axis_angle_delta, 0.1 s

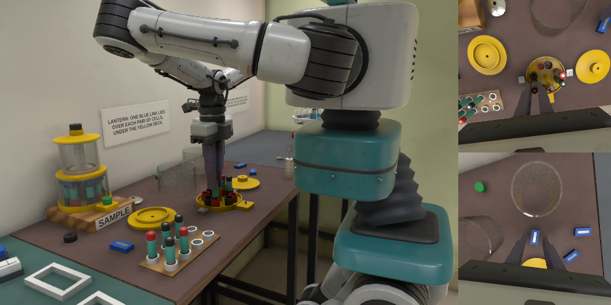R 502 -183 44, 0 0 -100, -42 -91 0, 42. L 362 38 72, 0 0 -100, -1 -100 0, 16. Base. Camera -83 740 367, 48 -84 -25, -87 -49 -2

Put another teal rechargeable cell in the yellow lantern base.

left position: 0.0 0.0 -1.4; rotation: -0.28 -0.93 0.23 0.1; gripper: 1.3
base: 0.0 0.0 0.0
